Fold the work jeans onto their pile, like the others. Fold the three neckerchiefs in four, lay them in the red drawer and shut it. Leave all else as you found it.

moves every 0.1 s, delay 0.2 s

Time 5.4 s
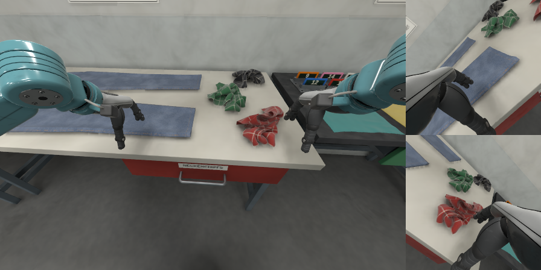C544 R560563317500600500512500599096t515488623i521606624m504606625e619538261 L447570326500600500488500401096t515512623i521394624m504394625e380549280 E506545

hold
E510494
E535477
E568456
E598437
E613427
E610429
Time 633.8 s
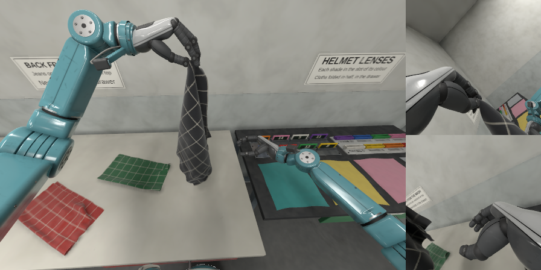C542 R540609350406534501501500600044t515517624i522576625m504576625e607593256 L494525344574567503433574498000t514457624i521449625m506449626e412558301 E500542

R495495502501499500500t500501500i500499500m500499500
R490489505502498500500t500502500m499500500
R485484507502497501500m500499500
R482481509503497501500i500498500m500498500
R481481509503497501500t501504500i499497500
R481481508503497501500t500502500i500498500m500498500
R483483508503497502500t500504500i500498500
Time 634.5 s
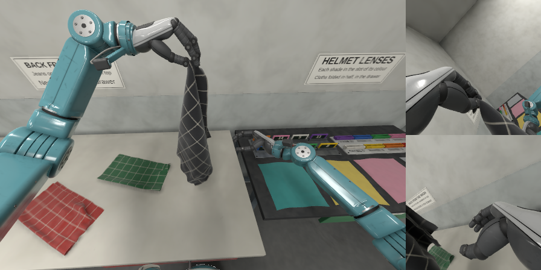C542 R534603352406533499498497600041t515519624i522575625m504575625e605593261 L494525344574567503433574498000t514457624i521449625m506449626e412558301 E500542

R483484508503496502500t500501500m500498500
R484487507503496501500t500504500i500497500m500499500
R484488506503497501500t500501500i500499500m500498500
R485491505503497501500t500499500
R486492504503497501500t500499500i500499500m500498500
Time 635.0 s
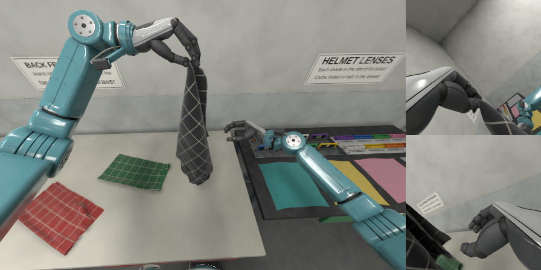C542 R524594357405531494491491599033t515524625i521571625m504572625e599592270 L494525344574567503433574498000t514457624i521449625m506449626e412558301 E500542

R487495502502497501500i500499500
R488498502502498501500
R489499502
R489500501
R489500501
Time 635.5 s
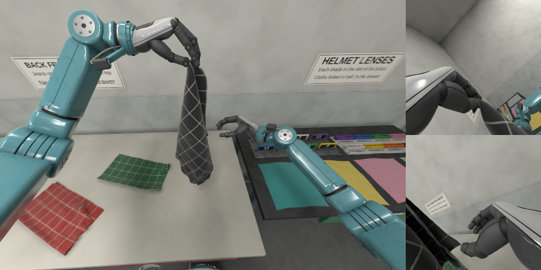C542 R517591358405530491486487598032t515523625i521570625m504570625e594593273 L494525344574567503433574498000t514457624i521449625m506449626e412558301 E500542

R489500500
R490501500
R491502500e497499503
R491502500e497499502
R492502499e497500502
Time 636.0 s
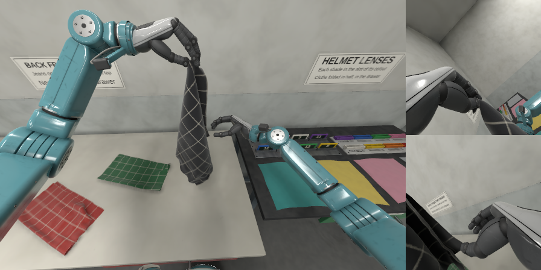C542 R512591359405530491486486598032t515523625i521570625m504570625e591593275 L494525344574567503433574498000t514457624i521449625m506449626e412558301 E500542

R492503498e497502501
R493504498e497502500
R494505498e497502499
R495505498
R496504498
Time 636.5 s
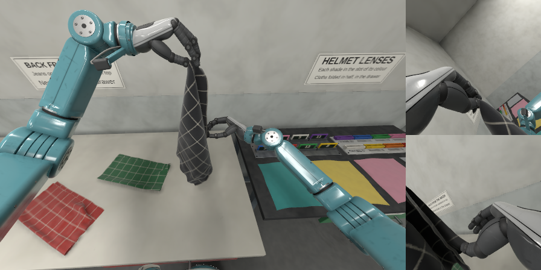C542 R508593358405529491487486598032t515523625i521570625m504570625e590593276 L494525344574567503433574498000t514457624i521449625m506449626e412558301 E500542

R497503498
R498502498
hold
R500500500
hold
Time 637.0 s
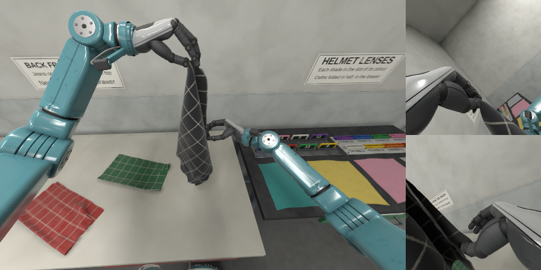C542 R506595357405529491486486598032t515523625i521570625m504570625e589594275 L494525344574567503433574498000t514457624i521449625m506449626e412558301 E500542

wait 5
R501500502t500501500
R502499504t500506499i500497500m500499500
R501498504500500501500t500502500i500498500m500498500
R500498504t500506499i500496499
R498499503t501514497i499491498m500495499
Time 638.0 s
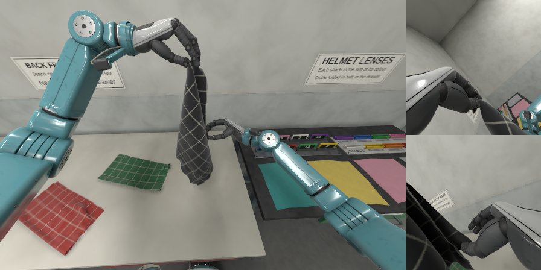C542 R506594358405529491487486598028t515526624i521568625m504569625e588594276 L494525344574567503433574498000t514457624i521449625m506449626e412558301 E500542

R497499502t500503500i500497500m500496500
R496500501t500502500i500498500m500498500
R496500500t501508498i500494499m500496499
R497500500t500499500i500501500m500499500
Rt500505499i500497500m500497500
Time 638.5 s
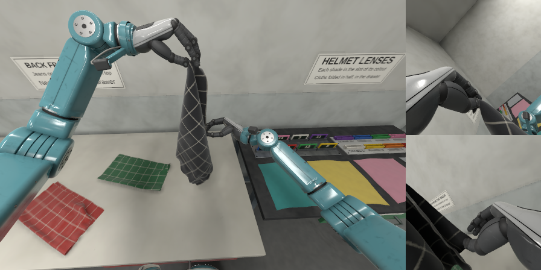C542 R505594359405529491487486598014t516534623i521562624m504565625e587594277 L494525344574567503433574498000t514457624i521449625m506449626e412558301 E500542

Rt499492502i500504501m500501501
Ri500503501
hold
hold
hold
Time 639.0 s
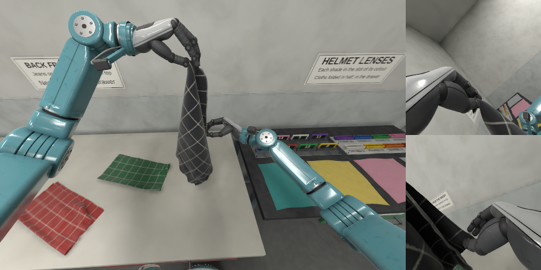C542 R504594359405529491487486598018t515531624i521563625m504564625e587594277 L494525344574567503433574498000t514457624i521449625m506449626e412558301 E500542

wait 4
R499500499
R497500499
R497500499
R497499499t500501500i500499500
R498499498
R498500498
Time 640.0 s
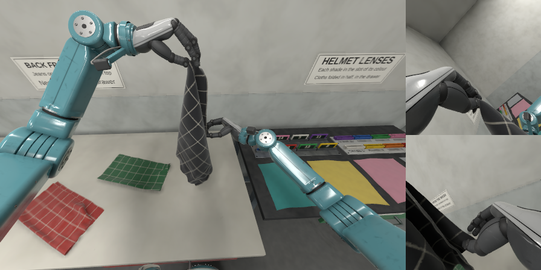C542 R503594359405529491487486598020t515529624i521564625m504564625e587594277 L494525344574567503433574498000t514457624i521449625m506449626e412558301 E500542

hold
R499500498t500502500i500497500m500497500
R499500497i500498500m500499500
R499500497t501510497i500494498m500497499
R500500498t500504500i500496500m500496500
